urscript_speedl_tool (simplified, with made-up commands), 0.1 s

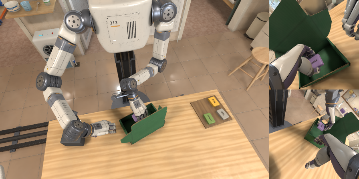R -203 830 288, 0 100 0, 87 0 49, 89, tips 15 -5 124, 21 99 125, 4 99 125, -12 99 122, -28 98 106. L -17 847 382, 1 100 0, -49 0 87, 43, tips 15 -17 125, 21 -75 126, 4 -75 125, -12 -74 121, -28 -72 109. Base. Camera 1762, -3 82 56, 100 4 0

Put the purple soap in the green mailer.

right: speedl(in_tool([0.000, 0.000, 0.000, 0.00, 0.00, 0.00]), a=5)
right: rq_move(18)
right: set_thumb([0.000, 0.000, 0.000])
right: set_index([0.000, 0.000, 0.000])
right: set_middle([0.000, 0.000, 0.000])
right: set_ring([0.000, 0.000, 0.000])
right: set_little([0.000, 0.000, 0.000])
left: speedl(in_tool([0.067, -0.047, 0.227, 0.00, 0.00, 0.00]), a=5)
left: rq_move(179)
left: set_thumb([0.000, 0.000, 0.000])
left: set_index([0.000, 0.000, 0.000])
left: set_middle([0.000, 0.000, 0.000])
left: set_ring([0.000, 0.000, 0.000])
left: set_little([0.000, 0.000, 0.000])
set_base([0.000, 0.000, 0.00])
